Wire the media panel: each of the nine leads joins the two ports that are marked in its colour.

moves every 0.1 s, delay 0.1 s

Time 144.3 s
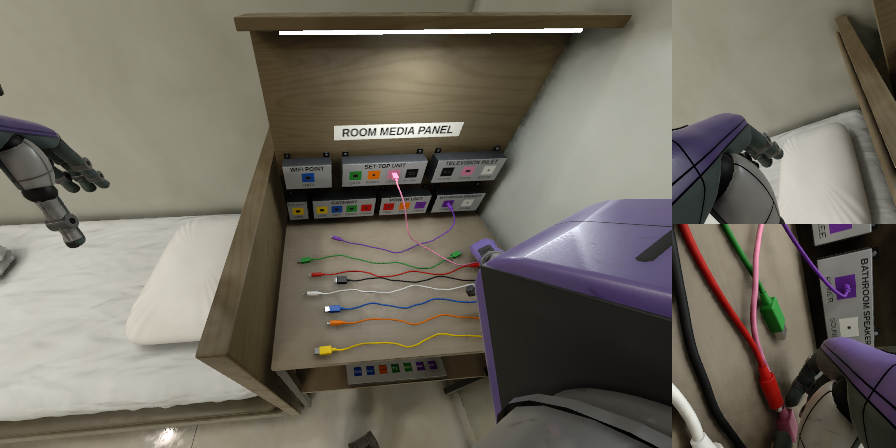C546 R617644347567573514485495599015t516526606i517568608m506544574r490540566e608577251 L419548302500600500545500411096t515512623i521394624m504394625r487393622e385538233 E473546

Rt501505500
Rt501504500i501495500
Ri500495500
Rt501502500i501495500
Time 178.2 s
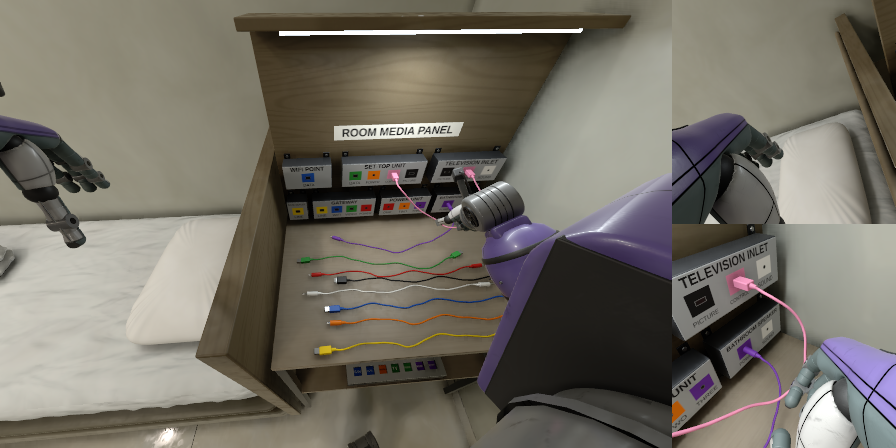C546 R569610353468584544590512542012t518528607i518566608m506544574r490540566e591593256 L419548302500600500545500411096t515512623i521394624m504394625r487393622e385538233 E473546

R456521494504482493500e498502492
R456521496503482494500e497503498
R454521497503482494500e494505503
R451523499502482494500e491506508
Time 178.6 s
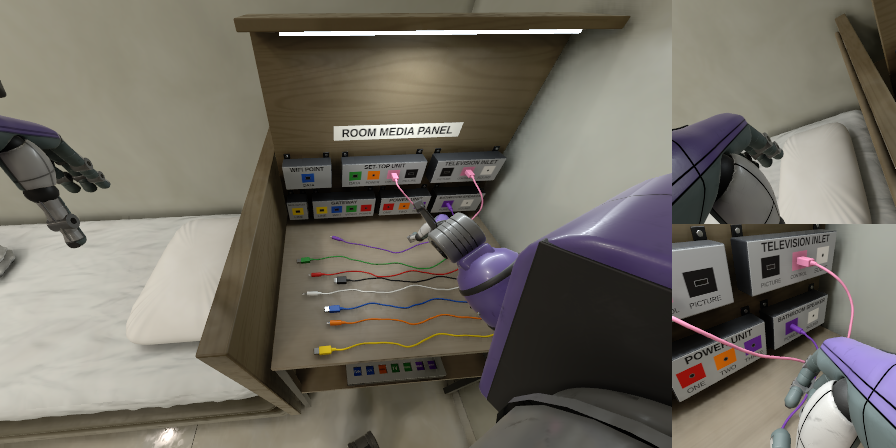C546 R553618351466585541579502561012t518528607i518566608m506544574r490540566e590594254 L419548302500600500545500411096t515512623i521394624m504394625r487393622e385538233 E473546

R451521502500483495500
R449522505499483496500
R449522509499484496500
R449520513499485497500
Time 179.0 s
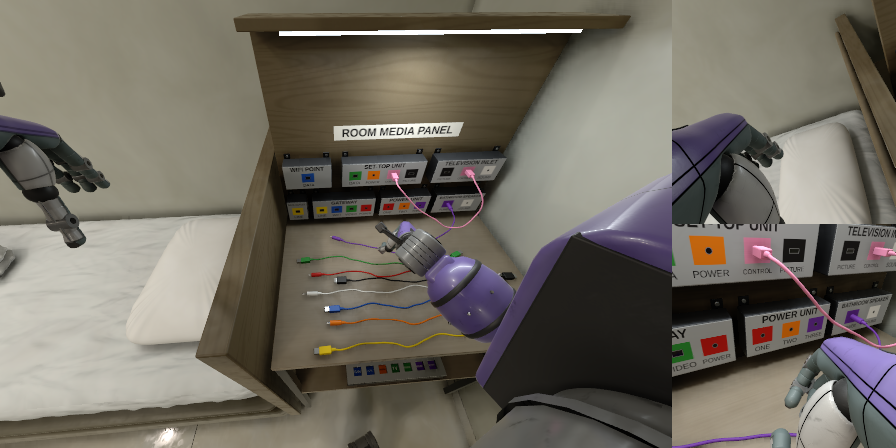C546 R533627351464587533561496579012t518528607i518566608m506544574r490540566e585597259 L419548302500600500545500411096t515512623i521394624m504394625r487393622e385538233 E473546

R453518519499487498500
R456517523499489498500
R465516525499491499500e475501528
R474515523499493499500e481499524
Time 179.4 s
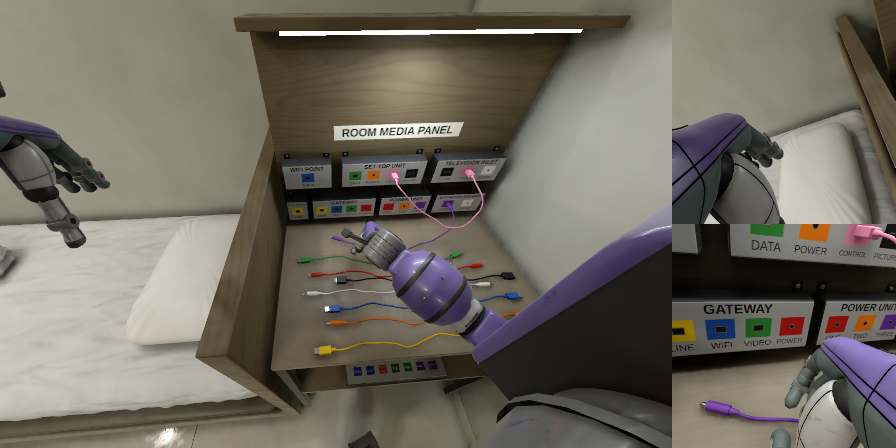C546 R511636359462589524544494590012t518528607i518566608m506544574r490540566e570601272 L419548302500600500545500411096t515512623i521394624m504394625r487393622e385538233 E473546

R485515517500496500500
R492514509500498500500
R498508504
hold
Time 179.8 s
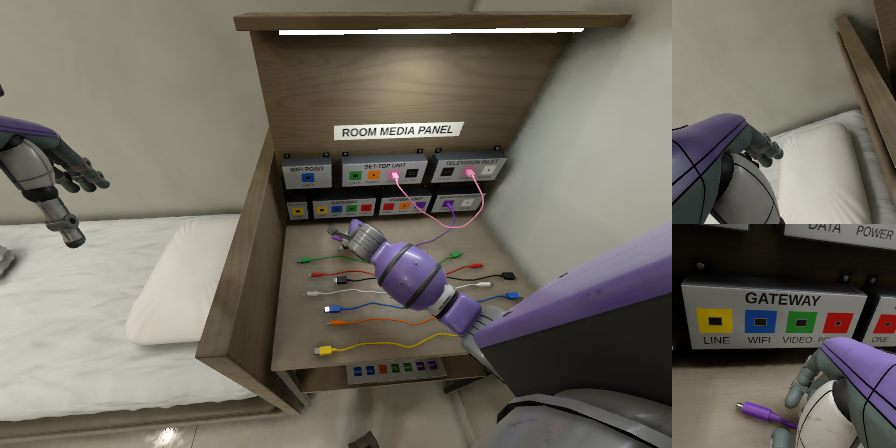C546 R505641365462590521538495592012t518528607i518566608m506544574r490540566e566600276 L419548302500600500545500411096t515512623i521394624m504394625r487393622e385538233 E473546

hold
hold
R496501507
R492502513
R491506512
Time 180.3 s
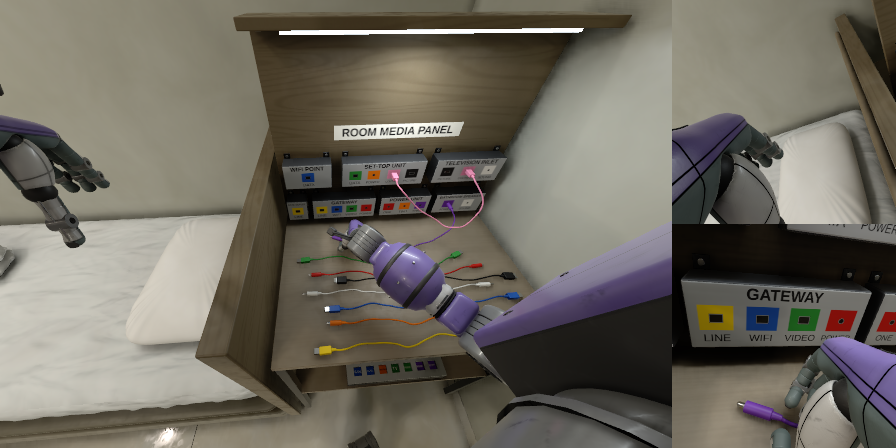C546 R504642366461590521539495592012t518528607i518566608m506544574r490540566e565600277 L419548302500600500545500411096t515512623i521394624m504394625r487393622e385538233 E473546

R493511506
R496511502
R499508500
R501504500
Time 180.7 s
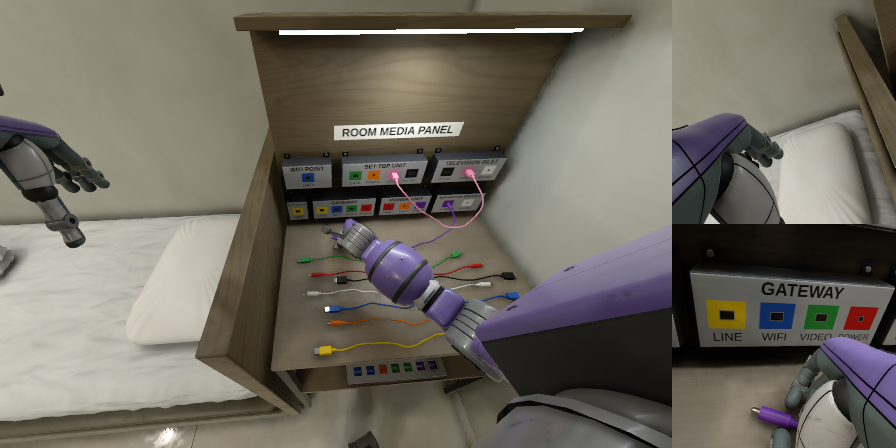C546 R501645370461590521538495592012t518528606i518566608m506544574r490540566e560601279 L419548302500600500545500411096t515512623i521394624m504394625r487393622e385538233 E473546

R501504500500500500500t499500500
hold
R501503500500500500500
Rt499502501i500497500
Rt499504501i500495500
hold
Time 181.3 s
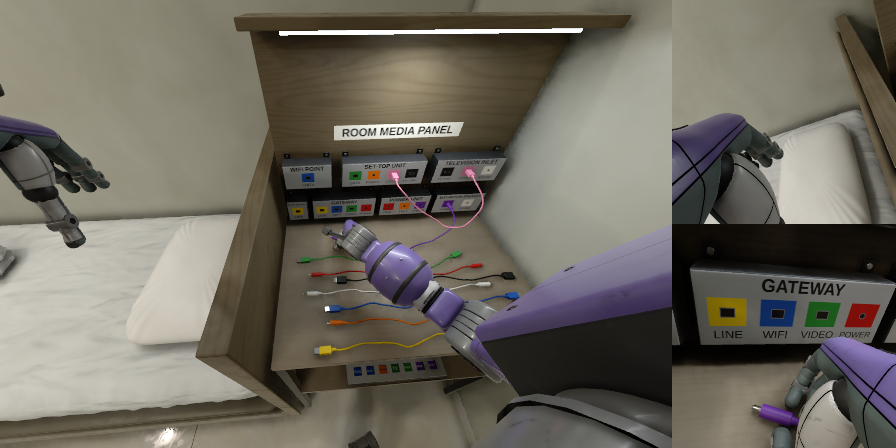C546 R501646370461589521538495592012t518528605i518565608m506544574r490540566e561601279 L419548302500600500545500411096t515512623i521394624m504394625r487393622e385538233 E473546

Rt499504501i500495500
Ri500495500
Ri501495500
Rt499502500i501495500
